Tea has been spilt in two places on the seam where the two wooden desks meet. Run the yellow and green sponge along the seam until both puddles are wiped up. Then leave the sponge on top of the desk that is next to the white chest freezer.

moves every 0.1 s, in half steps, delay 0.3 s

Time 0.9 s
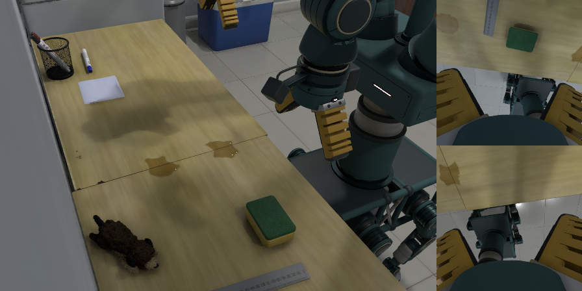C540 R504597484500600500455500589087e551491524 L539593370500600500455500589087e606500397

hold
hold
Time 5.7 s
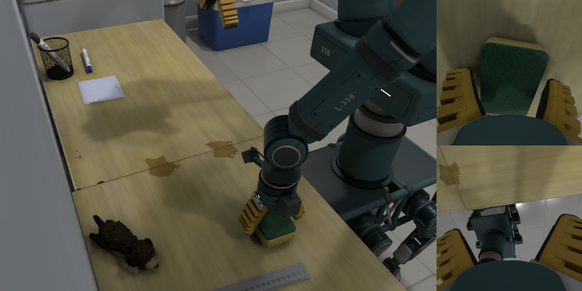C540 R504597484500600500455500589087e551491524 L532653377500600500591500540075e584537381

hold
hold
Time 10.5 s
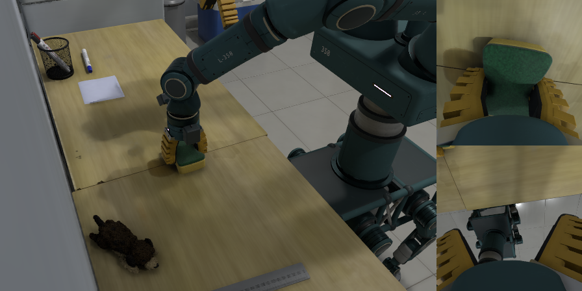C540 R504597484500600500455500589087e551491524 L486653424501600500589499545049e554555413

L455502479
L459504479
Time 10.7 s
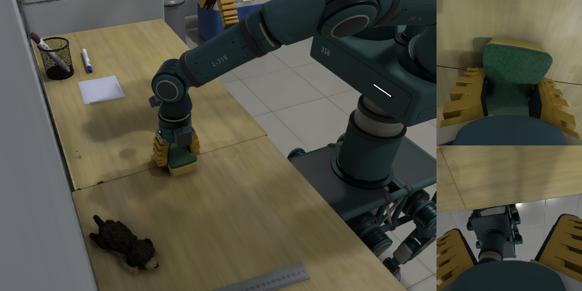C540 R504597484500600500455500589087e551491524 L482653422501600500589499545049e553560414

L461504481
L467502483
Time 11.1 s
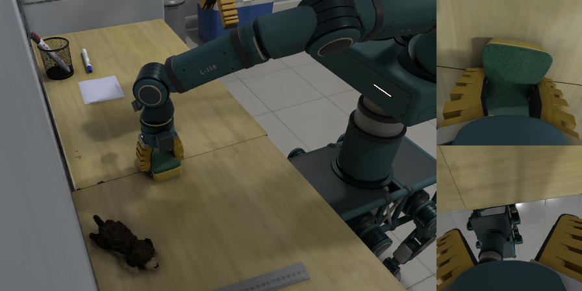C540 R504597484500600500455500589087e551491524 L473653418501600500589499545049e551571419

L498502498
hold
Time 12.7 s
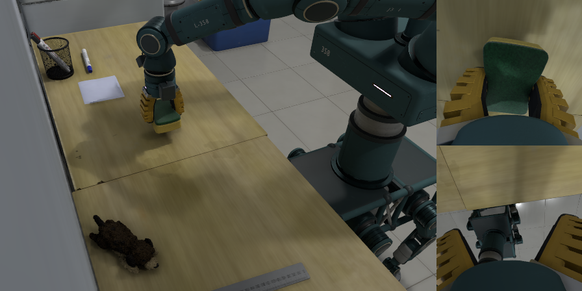C540 R504597484500600500455500589087e551491524 L472644451500600500589500545050e548561434

L500528500
L500514500
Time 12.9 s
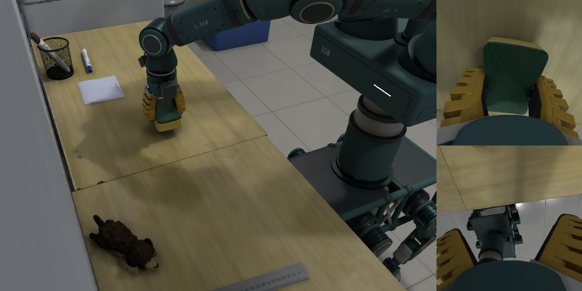C540 R504597484500600500455500589087e551491524 L472648455500600500589500545050e547563437

L500506500
hold
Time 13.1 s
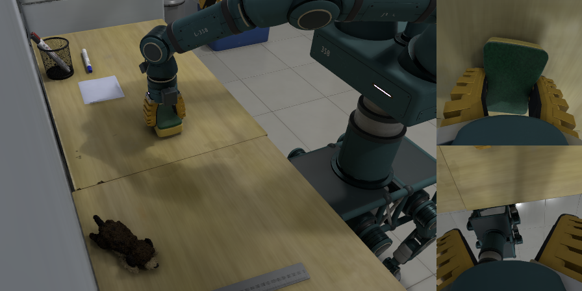C540 R504597484500600500455500589087e551491524 L472651456501600500589500545050e547567438

hold
L500500500500500500537
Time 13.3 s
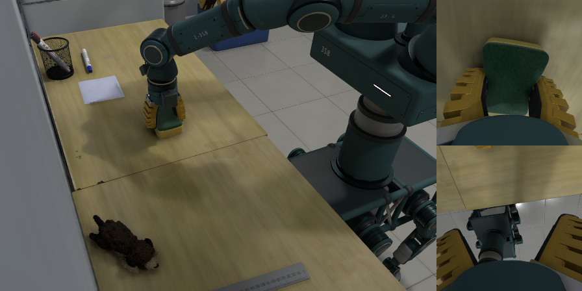C540 R504597484500600500455500589087e551491524 L472652456500600500589500545050e547568439

hold
hold
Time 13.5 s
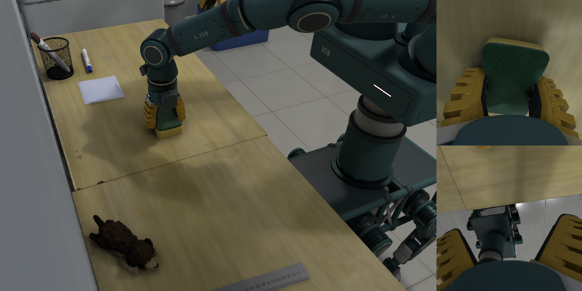C540 R504597484500600500455500589087e551491524 L472653456500600500589500545050e547568439

L500502500
hold
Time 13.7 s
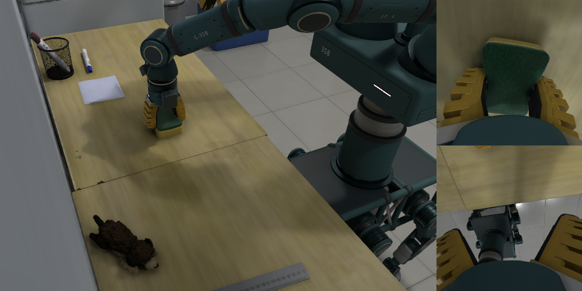C540 R504597484500600500455500589087e551491524 L472652456500600500589500545050e547568439

hold
hold
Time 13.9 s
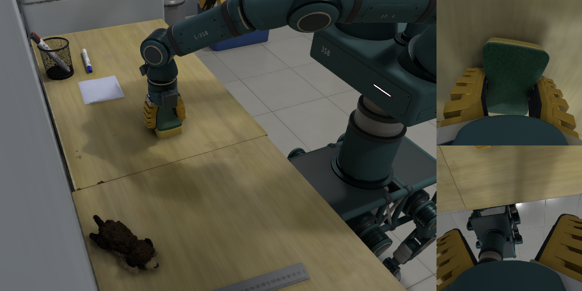C540 R504597484500600500455500589087e551491524 L472652456500600500589500545056e547568438

hold
L500496500e502500492
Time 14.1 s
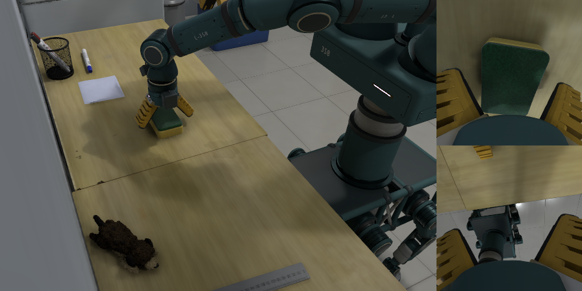C540 R504597484500600500455500589087e551491524 L472653456500600500589500545086e547568439

L500480500
L500458498
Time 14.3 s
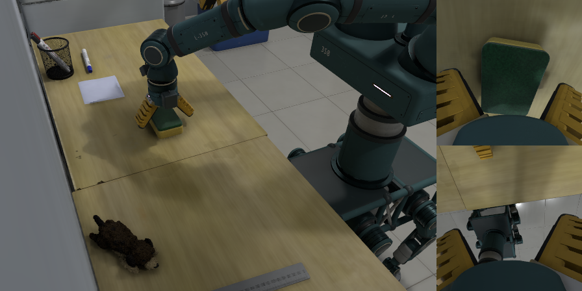C540 R504597484500600500455500589087e551491524 L472653456500600500589500545087e547568439

L502432498
L508420494
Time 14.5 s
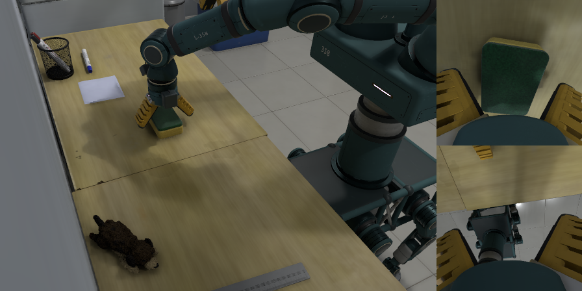C540 R504597484500600500455500589087e551491524 L472652456500600500589500545087e547568438

L523422475
L541432457
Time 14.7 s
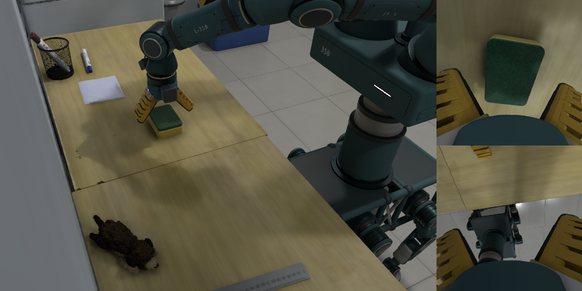C540 R504597484500600500455500589087e551491524 L472647455500600500589500545087e547565437

L554448440
L564458430
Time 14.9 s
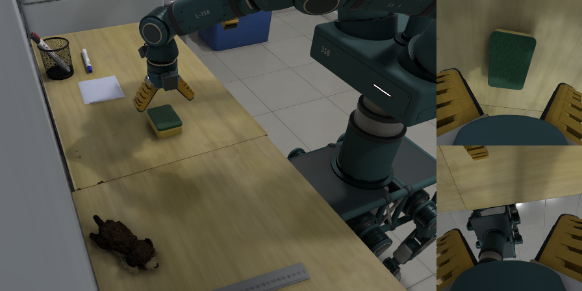C540 R504597484500600500455500589087e551491524 L473638454500600500589500545087e548558435

L570466426
L570466426
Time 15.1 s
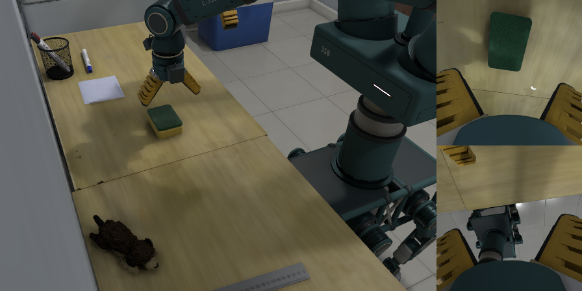C540 R504597484500600500455500589087e551491524 L478631449500600500589500545087e551549429

L568466426
L566466428
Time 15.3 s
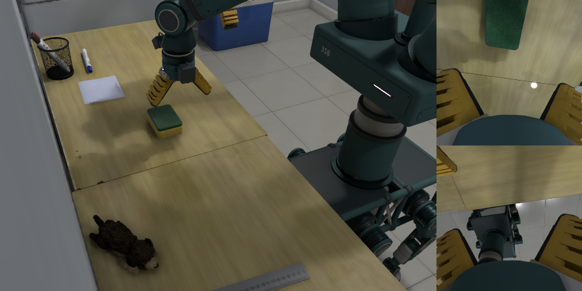C540 R504597484500600500455500589087e551491524 L485627442500600500589500545087e555540422

L566468430
L562468434
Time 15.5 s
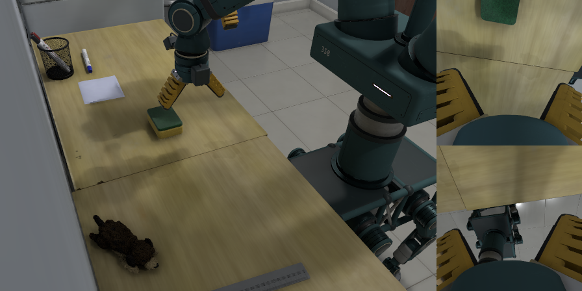C540 R504597484500600500455500589087e551491524 L493623434500600500589500545087e561533415

L548476448e547470462
L531484467
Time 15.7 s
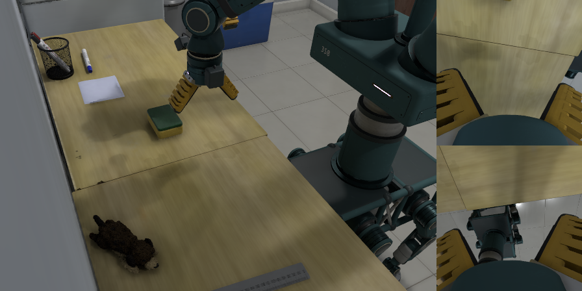C540 R504597484500600500455500589087e551491524 L499620426500600500589500545087e567527410

L515494483
L504498494
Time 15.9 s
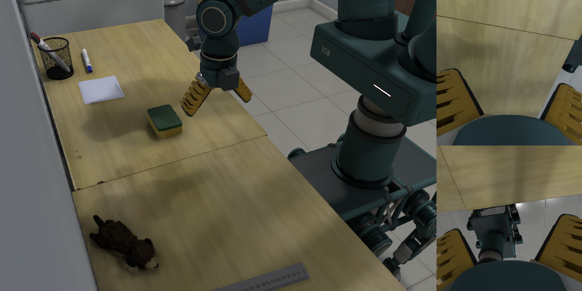C540 R504597484500600500455500589087e551491524 L506616420500600500589500545087e573521405

hold
hold
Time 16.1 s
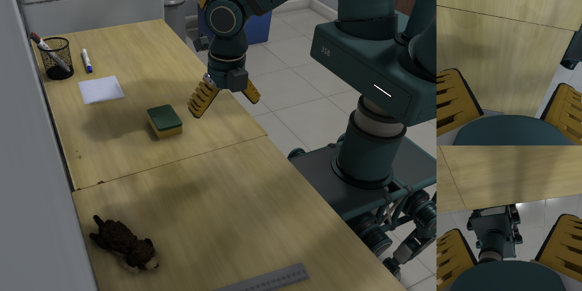C540 R504597484500600500455500589087e551491524 L508615417500600500589500545087e577519402

hold
hold
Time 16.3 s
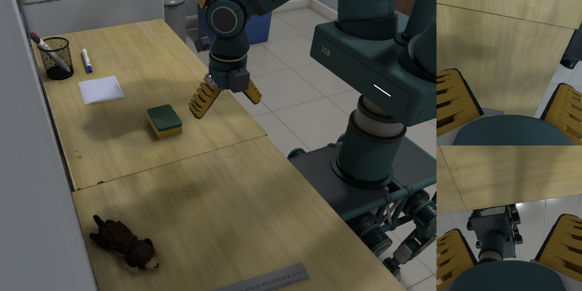C540 R504597484500600500455500589087e551491524 L509615416500600500589500545087e577519402

hold
hold
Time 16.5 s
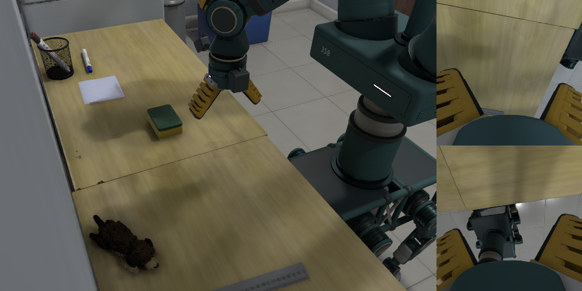C540 R504597484500600500455500589087e551491524 L509615416500600500589500545087e577519402

hold
hold
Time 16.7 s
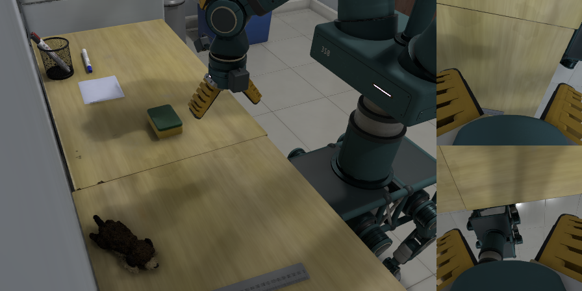C540 R504597484500600500455500589087e551491524 L509615416500600500589500545087e577519402

hold
hold
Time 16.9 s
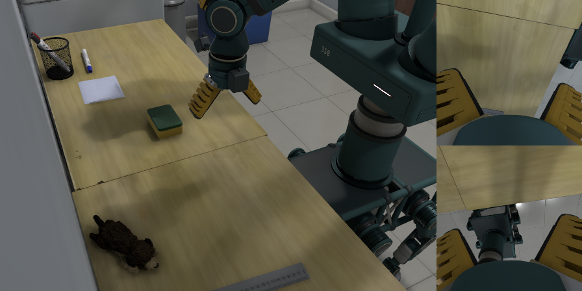C540 R504597484500600500455500589087e551491524 L509615416500600500589500545087e577519402

hold
hold
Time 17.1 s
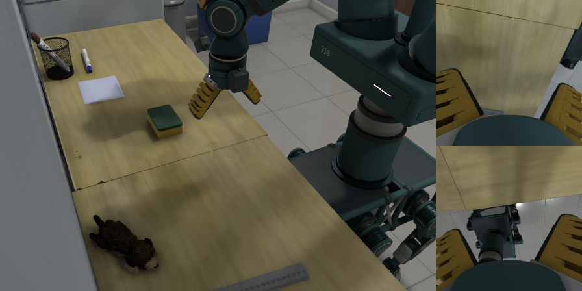C540 R504597484500600500455500589087e551491524 L509615416500600500589500545087e577519402

hold
hold
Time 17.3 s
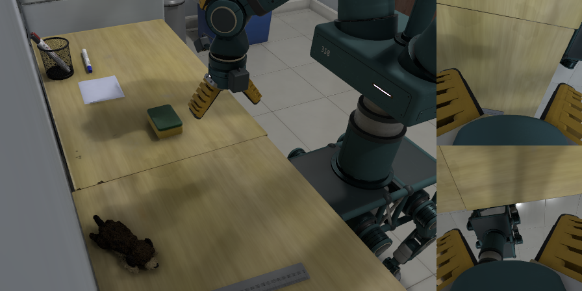C540 R504597484500600500455500589087e551491524 L509615416500600500589500545087e577519402

hold
hold
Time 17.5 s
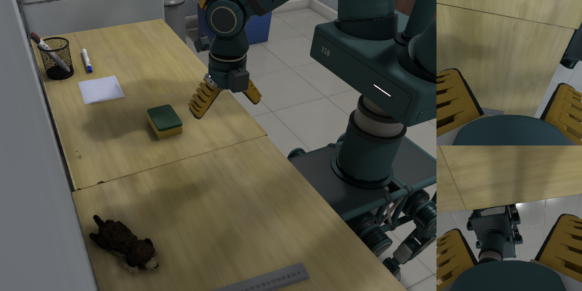C540 R504597484500600500455500589087e551491524 L509615416500600500589500545087e577519402

done
